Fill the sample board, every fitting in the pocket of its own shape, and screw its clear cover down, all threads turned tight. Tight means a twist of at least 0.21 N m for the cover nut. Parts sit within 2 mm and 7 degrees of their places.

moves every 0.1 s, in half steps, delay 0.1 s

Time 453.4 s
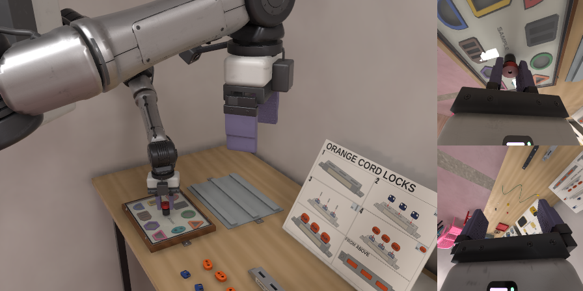C524 R511561388500600500537500593094e440533350 L456685543500600500600500490027e431589602

L499500498500618500500
L499500498500618500500
L499500498500620500500
L499500498500620500500
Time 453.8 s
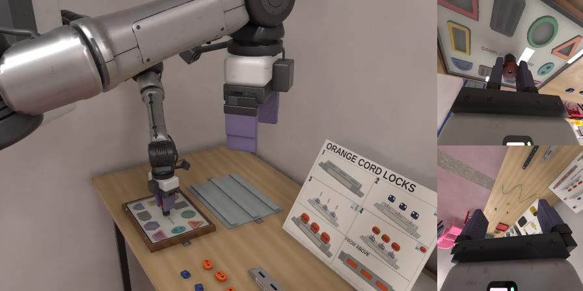C524 R511561388500600500537500593094e440533350 L456686543500600500555500416027e440585601

L499500498500618500500
L499500498500618500500
L499500498500620500500
L499500498500620500500
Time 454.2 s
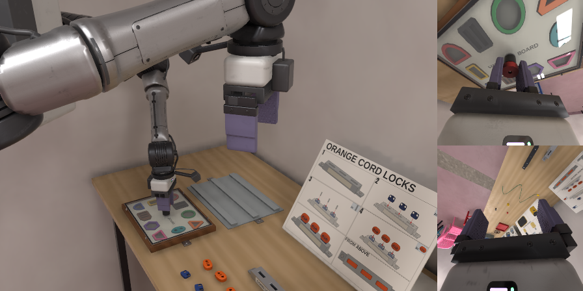C524 R511560387500600500537500593094e440533350 L456686542500600500470500405027e445582600

L499500498500616500500
L500500500500598500500
L500500500500574500500
L500500500500542500500
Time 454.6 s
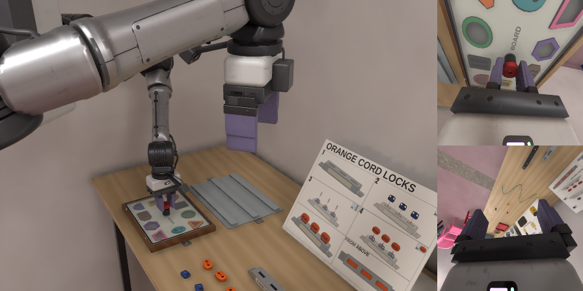C524 R511561387500600500537500593094e440533350 L456686542500600500412500453027e449581599

hold
hold
hold
L500500500500500500510
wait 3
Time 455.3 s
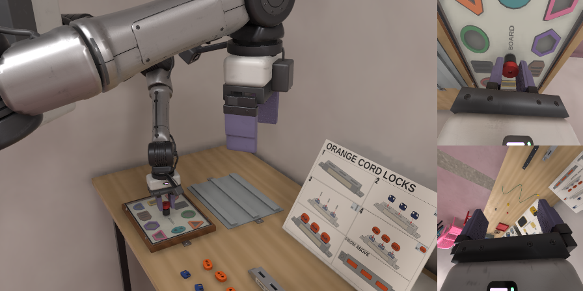C524 R511561387500600500537500593094e440533350 L456686542500600500407500465027e449581599

hold
hold
L500500500500484500500
L500500500500458500500
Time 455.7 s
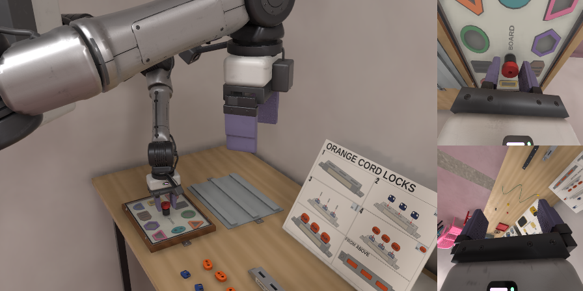C524 R511561387500600500537500593094e440533350 L456686542500600500407500464037e449581599

L498500501500428500500
L500500500500402500500e479508505
L500500500500386500500
L498502501500382500500
